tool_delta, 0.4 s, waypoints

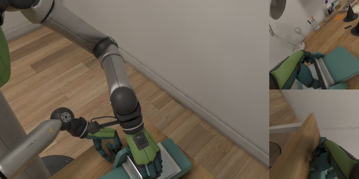R -74 826 423, 34 76 -55, 85 -1 53, 11, tips 15 28 125, 15 65 126, 6 43 74, -10 40 66, -21 39 60. L 12 731 336, 0 100 1, -53 -1 85, 75, tips 13 0 124, 22 -89 126, 4 -91 126, -13 -93 122, -27 -94 108. Camera 849, 0 75 66, 100 0 0

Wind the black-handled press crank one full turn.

R500500501500501500489t500509500i501489500m500501501r500500499l500500501 L498502512501500499485t502491501i499500500m500501500r500500500l500500500
